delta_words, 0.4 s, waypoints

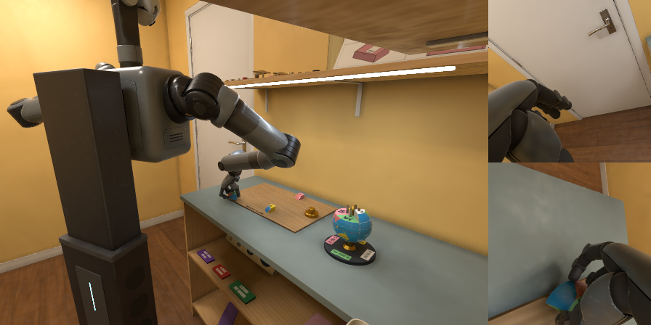R -51 460 1121, 40 86 30, -90 31 31, 15, tips 14 31 124, 27 82 110, 6 44 74, -14 68 121. L -568 57 1254, 1 100 -1, -41 0 -91, 96, tips 17 13 122, 29 -106 123, 6 -107 125, -18 -107 121. Base. Camera 495, 0 25 97, 100 1 0

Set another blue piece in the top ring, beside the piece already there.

R right 15 up 26 away 14 close 3t501503500i500497500m500500500r500500500 B500500500
